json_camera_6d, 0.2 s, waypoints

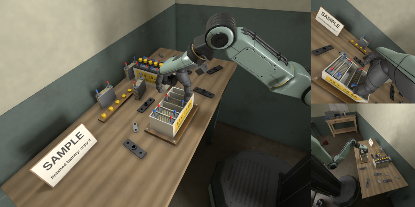R 64 -40 625, 8 71 70, -88 -28 39, 58, tips 19 3 149, 19 109 150, 8 52 89, -14 49 79. Base. Camera 539, -9 -71 -70
{"arm": {"position": [0.064, -0.040, 0.625], "rotation": [-0.470, 0.645, -0.603, -0.879, -0.278, 0.387], "gripper": 0.058, "thumb": [0.019, 0.003, 0.149], "index": [0.019, 0.109, 0.150], "middle": [0.008, 0.052, 0.089], "ring": [-0.014, 0.049, 0.079]}, "base": [0.000, 0.000, 0.000]}

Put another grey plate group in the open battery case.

{"arm": {"position": [0.037, -0.080, 0.637], "rotation": [-0.301, 0.721, -0.624, -0.949, -0.159, 0.274], "gripper": 0.058, "thumb": [0.019, 0.003, 0.149], "index": [0.019, 0.109, 0.150], "middle": [0.008, 0.052, 0.089], "ring": [-0.014, 0.048, 0.079]}, "base": [0.000, 0.000, 0.000]}
